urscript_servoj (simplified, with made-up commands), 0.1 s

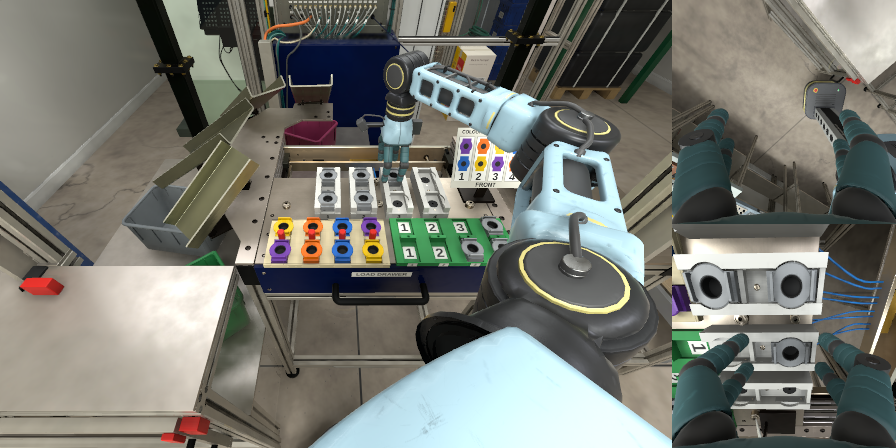R joints 79 79 -77 76 88 -92 39, 453 -543 71, -1 1 -100, 74 -67 -1, 72, tips 19 -44 131, 19 44 131, -19 44 131, -19 -43 131. L joints 8 145 1 69 -39 115 -102, 328 464 448, 0 0 -100, 0 -100 0, 112, tips 19 66 131, 19 -66 131, -19 -66 131, -19 66 131. Torso joints 706. Base. Head -42 48. Camera 112 -53 504, 50 -45 -75, -67 -74 0
right: servoj([1.3747, 1.3725, -1.3365, 1.3187, 1.5334, -1.6086, 0.6724])
right: rq_move(91)
right: set_thumb([0.019, -0.044, 0.131])
right: set_index([0.019, 0.044, 0.131])
right: set_middle([-0.019, 0.044, 0.131])
right: set_ring([-0.019, -0.043, 0.131])
left: servoj([0.1327, 2.5276, 0.0259, 1.2097, -0.6768, 2.0076, -1.7751])
left: rq_move(0)
left: set_thumb([0.019, 0.066, 0.131])
left: set_index([0.019, -0.066, 0.131])
left: set_middle([-0.019, -0.066, 0.131])
left: set_ring([-0.019, 0.066, 0.131])
set_torso([0.706])
set_base([0.000, 0.000, 0.0000])
set_head([-0.7316, 0.8395])

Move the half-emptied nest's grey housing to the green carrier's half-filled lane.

right: servoj([1.4153, 1.3431, -1.4030, 1.2765, 1.5338, -1.5735, 0.6605])
right: set_ring([-0.019, -0.044, 0.131])
left: servoj([0.1345, 2.5269, 0.0250, 1.2120, -0.6770, 2.0074, -1.7744])
set_head([-0.7303, 0.8383])
